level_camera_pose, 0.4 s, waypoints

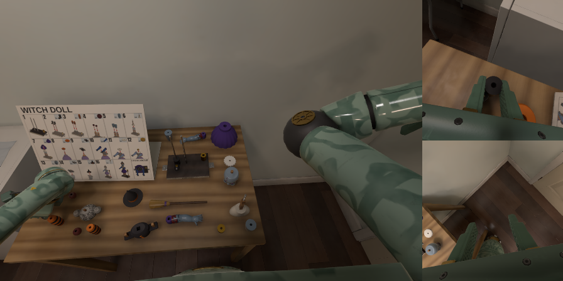R 458 306 257, 16 94 29, 89 -1 -46, 52. L -596 653 204, -68 72 -16, -23 -1 97, 23. Base. Head -3 52. Camera 680, 0 79 61, 100 0 0
R615577314516594529589499454052 L351663301432572484477499597023 B500500500 E500500

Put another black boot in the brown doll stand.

L356651302432572484477499597000
